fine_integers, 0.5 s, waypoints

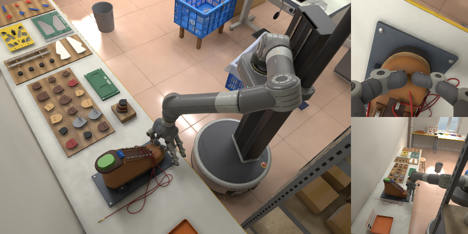R 605 218 72, 22 10 -97, -71 69 -9, 5, tips 0 -15 158, 30 115 165, 0 13 160, -30 112 166. Base. Camera 701 771 1128, -16 -55 -82, -98 21 5
60484,21804,7172,-11435,26666,116,497,0,-1524,15779,3034,11458,16535,0,1303,16030,-3034,11228,16649,0,0,0

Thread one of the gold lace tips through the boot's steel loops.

60886,22277,7307,-11435,26666,116,526,0,-1565,15773,3034,12377,15774,0,1340,16027,-3034,12459,15760,-3,0,1
